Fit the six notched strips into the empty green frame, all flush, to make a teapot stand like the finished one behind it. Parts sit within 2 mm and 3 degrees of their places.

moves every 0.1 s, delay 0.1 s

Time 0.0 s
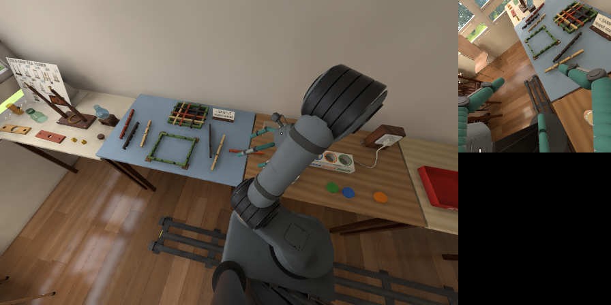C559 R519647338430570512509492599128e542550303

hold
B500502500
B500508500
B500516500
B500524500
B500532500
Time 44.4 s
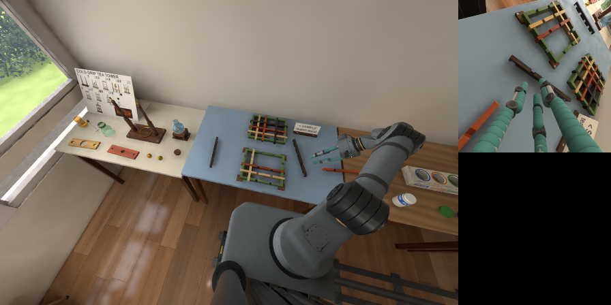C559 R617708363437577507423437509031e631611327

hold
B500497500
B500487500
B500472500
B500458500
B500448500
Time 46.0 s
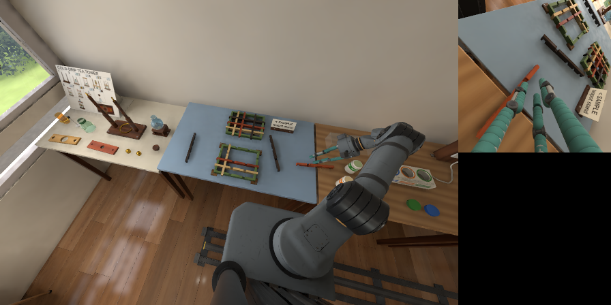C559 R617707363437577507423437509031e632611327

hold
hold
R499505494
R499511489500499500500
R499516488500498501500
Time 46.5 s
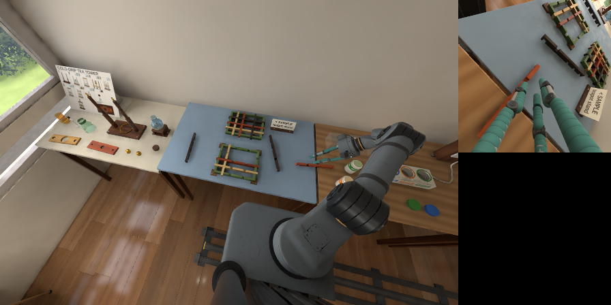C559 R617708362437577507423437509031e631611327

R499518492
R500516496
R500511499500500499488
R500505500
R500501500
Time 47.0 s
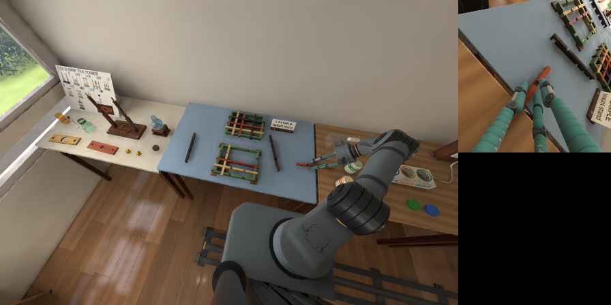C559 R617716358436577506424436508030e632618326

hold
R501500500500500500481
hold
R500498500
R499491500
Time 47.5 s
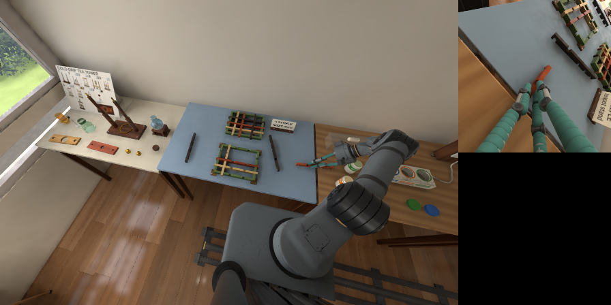C559 R617717358437577506423436508016e632618326

R498483500
R489473501
R475469503500501501500
R457479506500505501500
R444492507500510501500
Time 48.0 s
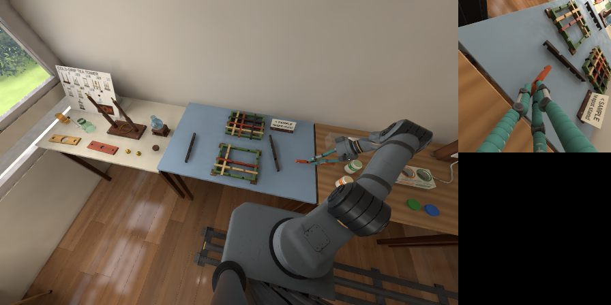C559 R612706359437577507423437508015e630604327

R442499507500517501500
R446500507500523501500
R453501505500525501500e477485504
R459501504499524501500
R463501504500522501500
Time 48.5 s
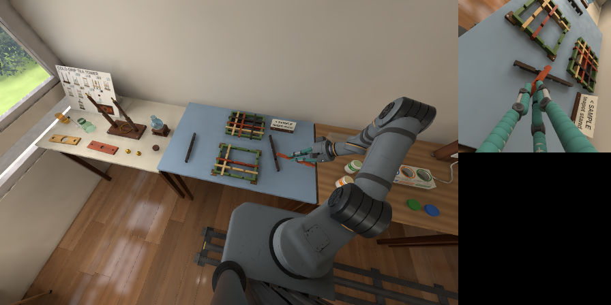C559 R583704364443577528430436533015e618589332

R464502505500522501500
R463502505500523500500
R463502506500523500500e444505521
R463502506500523500500e429508517
R461502507500525500500
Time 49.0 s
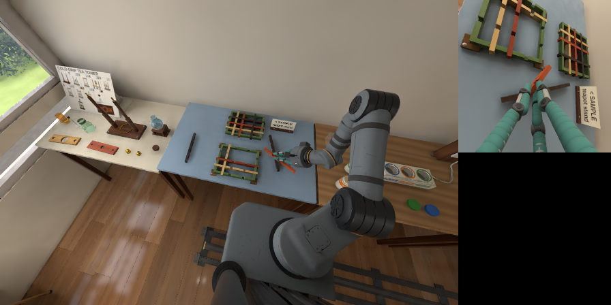C559 R563705367458577548450436559015e596589340

R459502507500527499500
R453502508501530498500
R447500510502534498500e368498465
R442499509502536499500
R438499507501535501500e401492458
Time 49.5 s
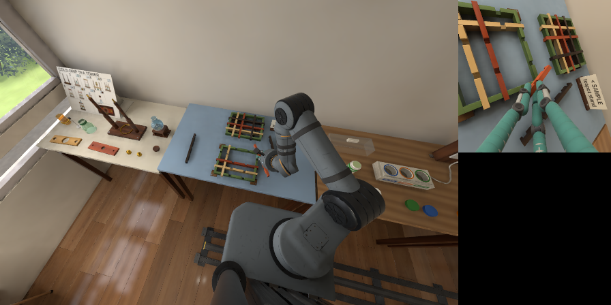C559 R542708370484578561479437575015e539594339

R438500506501527501500e424496471
R440503504500518501500
R453506503500510501500
R469511502
R484509502
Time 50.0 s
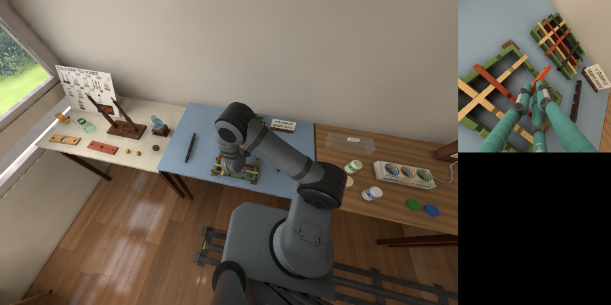C559 R510707374515577562516436575015e501590327

hold
hold
R500500500500500501500
hold
hold
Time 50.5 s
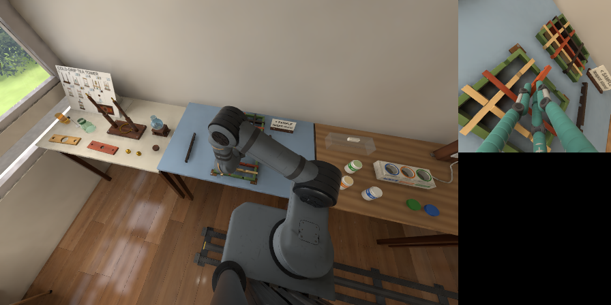C559 R506709374515577562517436575015e498593326

hold
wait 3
R500502499
R500504497500501499500
R500505497
R500505498
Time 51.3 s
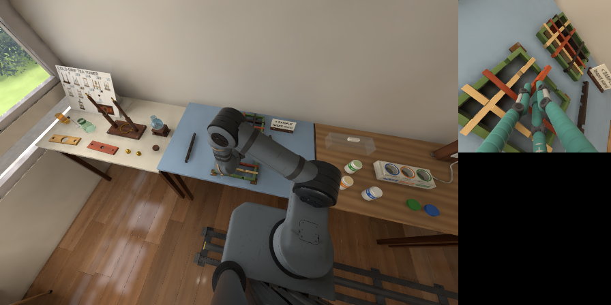C559 R506710374515577562518436575015e497594326

R500506499
R500506500
R500505500
R500506500
R500506500
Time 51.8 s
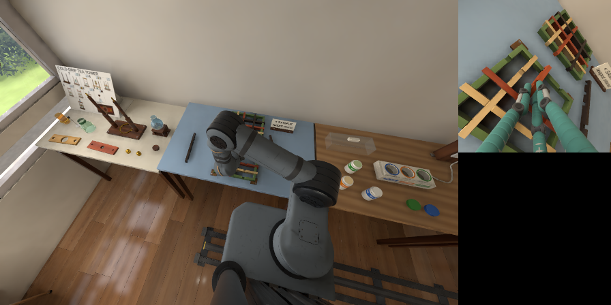C559 R506713373516577562518436575015e496597326

R500506500
R500506500
R500507501
R500505501
hold
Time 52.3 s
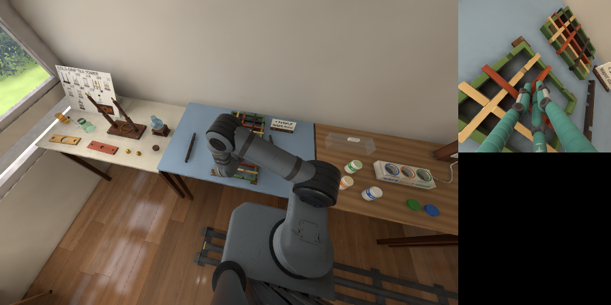C559 R506716373516577562518436575015e496600326

hold
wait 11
R500501500500501500510
R500501500500501500508
R500500500500500500500
hold
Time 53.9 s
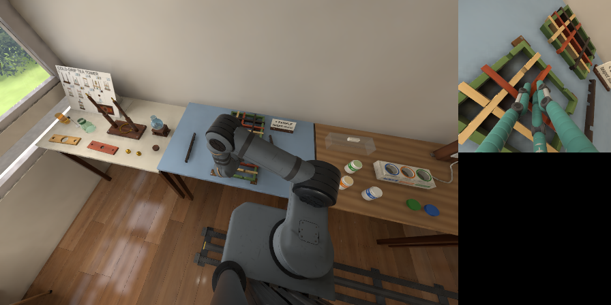C559 R506717373516577562518436575020e495600327

hold
R502492500
R506481501
R521476502500499500500
R538478504500497500507
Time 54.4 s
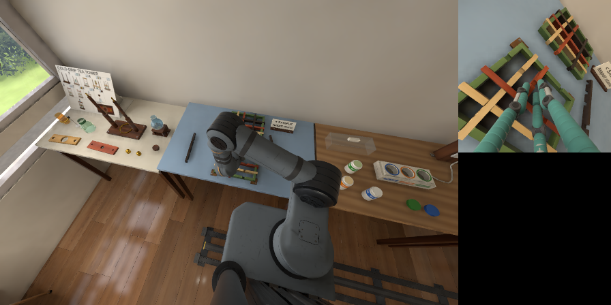C559 R507713373516577562518436575023e497596326

R551486506500494500500
R557494507500491500500
R559498506500490500500
R559499506500490500500
R559499506500490500500e571501523
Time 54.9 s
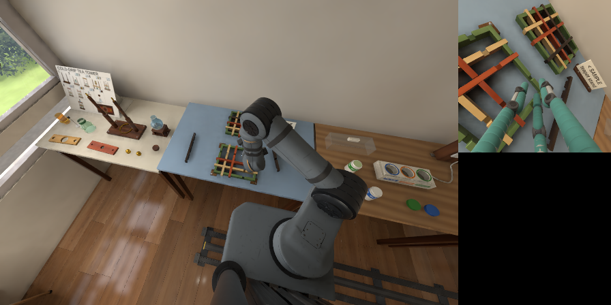C559 R533706376508577563509436577030e523590332

R560499506500490500500
R556500506500491501500
R552501505500493501500
R540502504500495500500
R527505503
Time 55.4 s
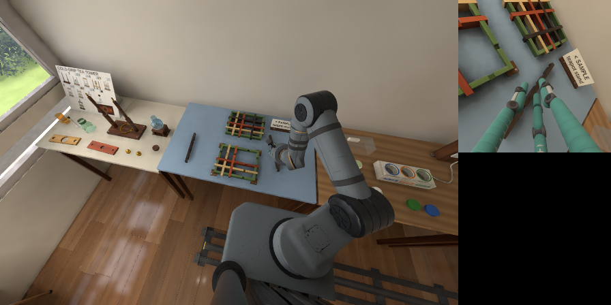C559 R563706378497577564496436577030e563591341

R513505502
hold
R500500500
hold
hold
hold
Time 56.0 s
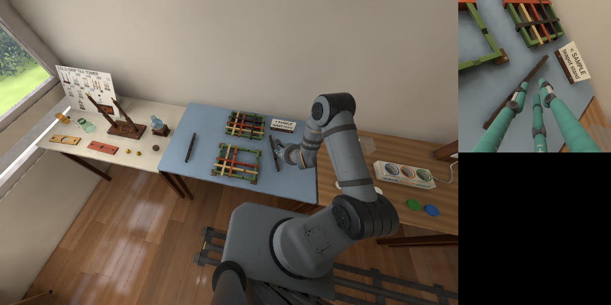C559 R571708379496577564494436577030e573592341

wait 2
R495505502
R489510504
R488515505
R491517504
R496515502
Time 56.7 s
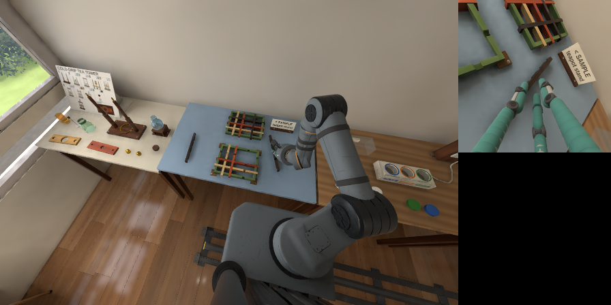C559 R568711381496577564495436577030e569596343

R499511500500500501489
R500506500
R501502500500500500500
hold
hold
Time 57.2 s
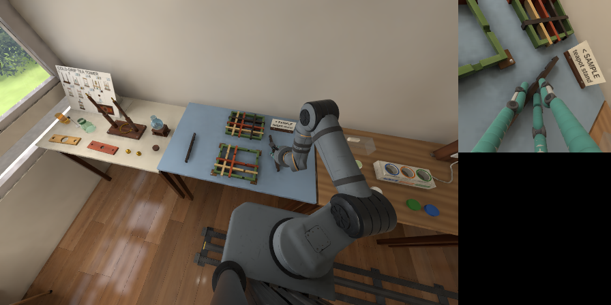C559 R567717381495577564495436577030e568601344

hold
hold
hold
R500500500500500500481
hold
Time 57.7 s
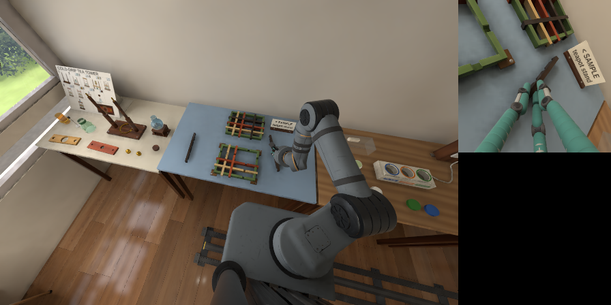C559 R567716381495577564495436577019e568601344

R500498500
R500492500
R499484499
R491475499500497500500
R481470499500492500500
